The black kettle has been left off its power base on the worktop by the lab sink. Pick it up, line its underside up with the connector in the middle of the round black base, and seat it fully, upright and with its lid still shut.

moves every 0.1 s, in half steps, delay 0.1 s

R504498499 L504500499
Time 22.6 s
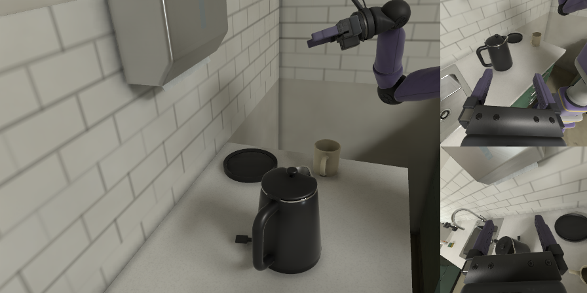C530 R547551453403523498508540591068e609591470 L591582334458522588590523537068e657602301

R504502499 L504504499
R504514499e505512505 L504514499e503508493
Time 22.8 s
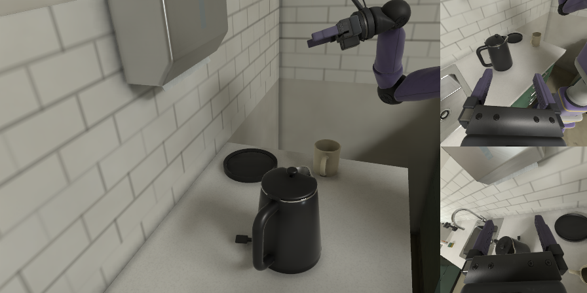C530 R547551453403523498508540591068e609591470 L591583334458522588590523537068e657602301

R502530500e508524509 L502528500e504520489
R502540500e506536507 L502540500e504530489
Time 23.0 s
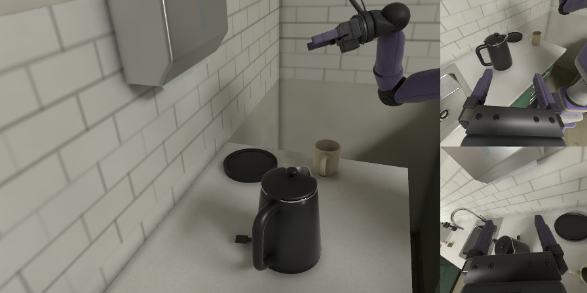C530 R547555453403523498508540591068e610595471 L591586334458522588590523537068e658604300

R502548500e507546503 L502550500e507536493
R504548499e506546501 L504548499e505538495
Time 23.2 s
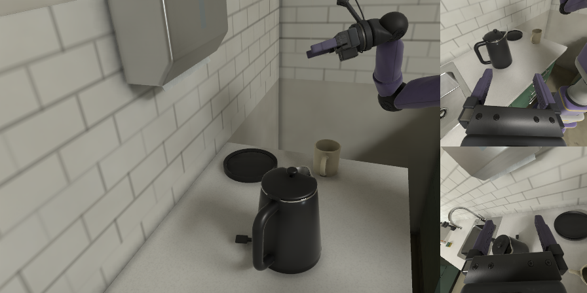C530 R547559453403523498508540591068e611597471 L590590334458522588590523537068e659606299

R504544499e502542502 L504544499e503536495
R504540499e500538502 L504540499e501536496
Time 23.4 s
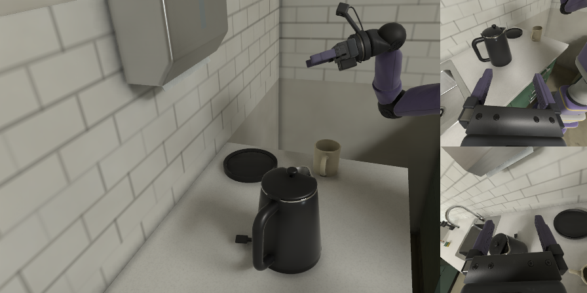C530 R547565453403523498508540591068e612602471 L590596334458522588590523537068e660610298

R504536499e498536502 L504538499e499536496
R504536499e498536502 L502538500e499534494
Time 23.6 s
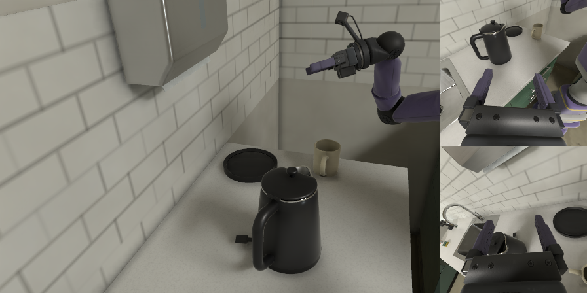C530 R547569453403523498508540591068e612607471 L591600334458522588590523537068e660614298

R502540502e500540502 L502540500e499536494
R502542502e500540502 L504540499e501536496
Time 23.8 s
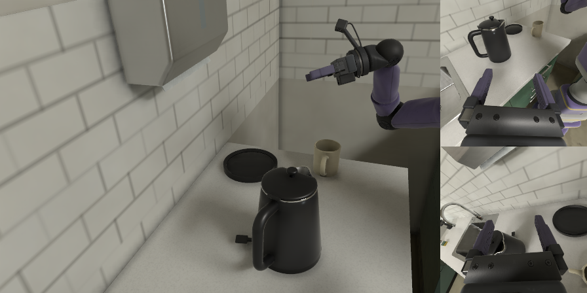C530 R547575453403523498508540591068e612614471 L590606334458522588590523537068e660620297

R504538499e500536502 L504538501e501534494
R504526499e495528505 L504528501e498530492
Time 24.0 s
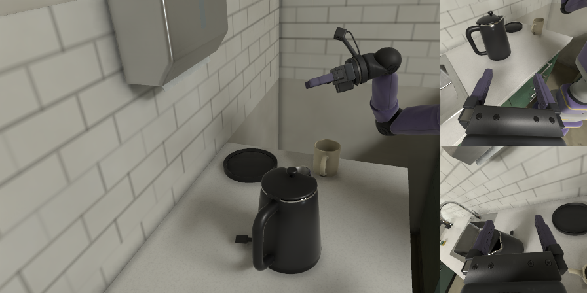C530 R547580453403523498508540591068e612618471 L590611334458522588590523537068e661624296

R504512501e495514505 L504514499e496518493
Le497504495
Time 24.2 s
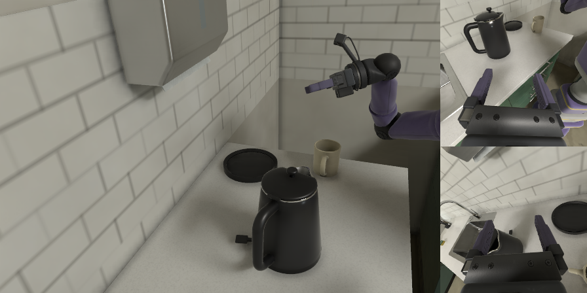C530 R547581453403523498508541591068e611620472 L591612334458522588590523537068e661626296

hold
hold
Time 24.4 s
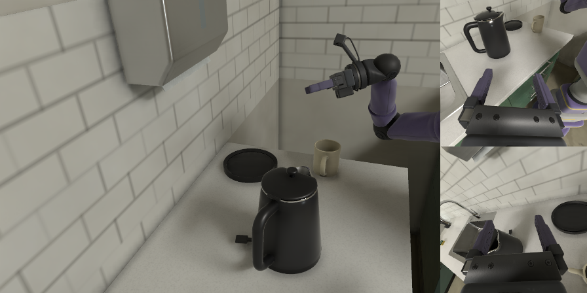C530 R547581453403523498508541591068e611620472 L591612334458522588590523537068e661626295

hold
hold
Re493504493
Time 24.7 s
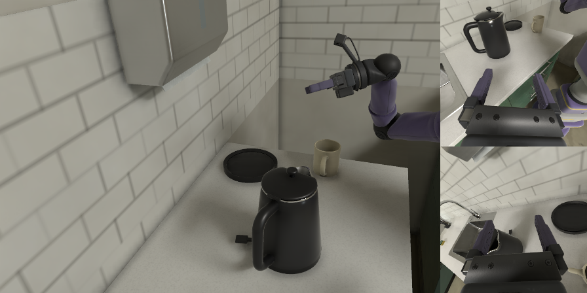C530 R547581453403523498508540591068e611620472 L591612334458522588590523537068e661626295

Re478512484
Re469518476
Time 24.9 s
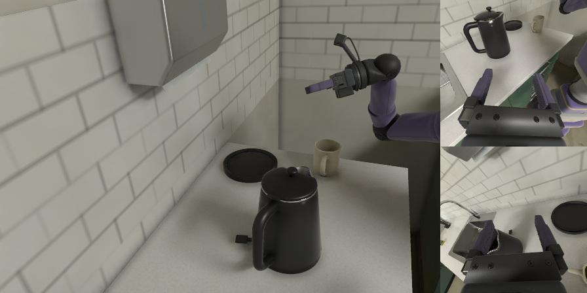C530 R547581453403523498508540591068e610620471 L591612334458522588590523537068e661626295

Re465516470
Re463516467
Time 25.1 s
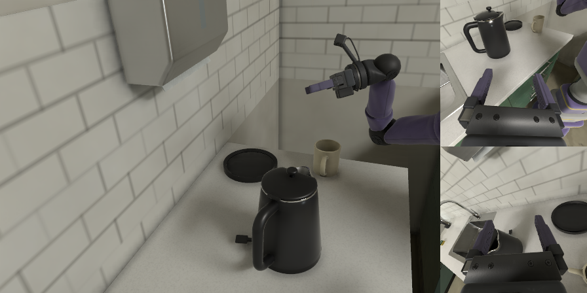C530 R547581453403523498508540591068e605623467 L591612334458522588590523537068e661626295

Re462514465
Re462512463
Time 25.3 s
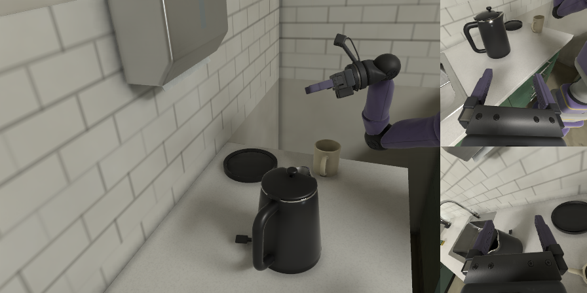C530 R547581453403523498508540591068e601625463 L591612334458522588590523537068e661626295

R502500489
R501502475502500500500
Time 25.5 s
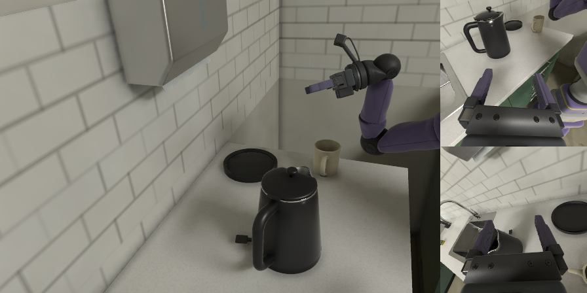C530 R547581453403523498508541591068e599625461 L591612334458522588590523537068e661626295

R499504453505500497500e510482520
R494504428507502496500e511460536
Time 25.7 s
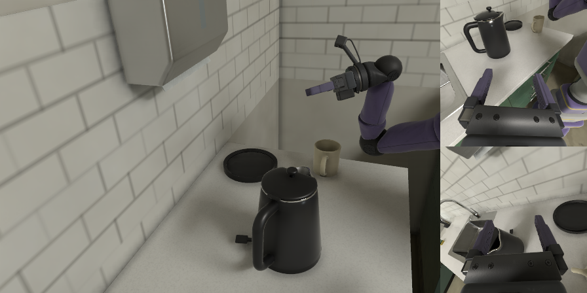C530 R547582449403523499508539592068e598625460 L591612334458522588590523537068e661626295

R489506416509500496500
R487506415509498494500
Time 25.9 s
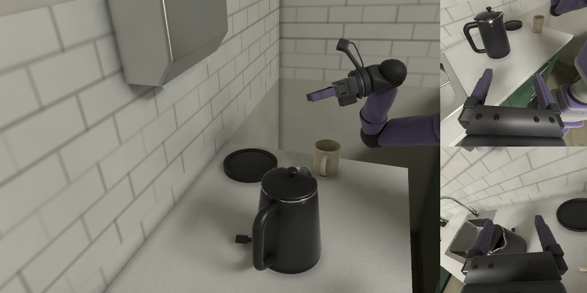C530 R545583438403525501510535593068e599618466 L591612334458522588590523537068e661626295

R488506419509498494500 L502498500
R492510428507500494500
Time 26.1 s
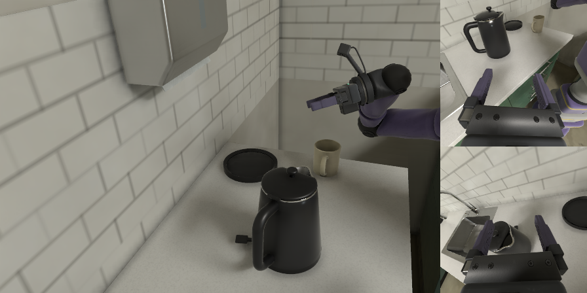C530 R543583429404528502511531594068e596609468 L590612334458522588590523537068e661626295

R497512433507500494500
R497512427509500496500
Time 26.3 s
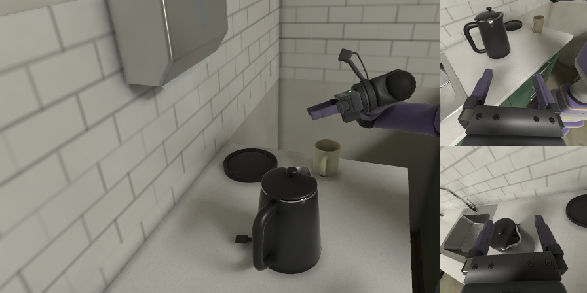C530 R542585423404529503512529595068e594606467 L591612334458522588590523537068e661626295

R492514412511500494500
R488514400511498494500e442472416
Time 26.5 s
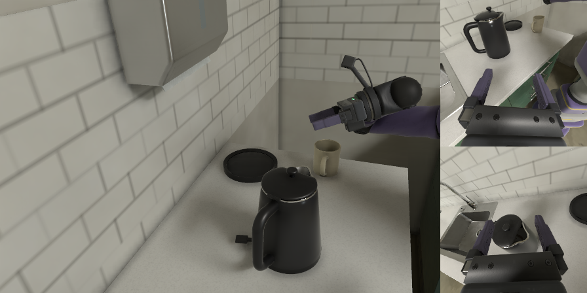C530 R541586415405531505513525596068e587606459 L591612334458522588590523537068e661626295

R488516400513498493500e459440439
R489520406515500493500e467434439
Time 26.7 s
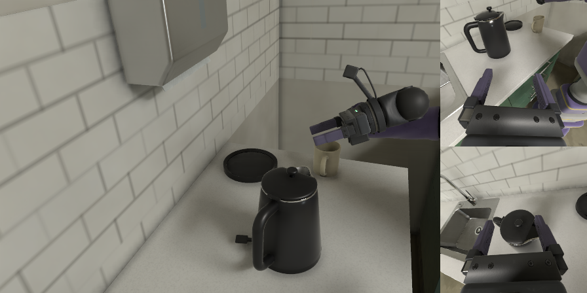C530 R539588403406533506513520597068e580603449 L590612333458522588590523537068e661626295

R488522409514502491500e472446424
R484524409516502491500e478468413
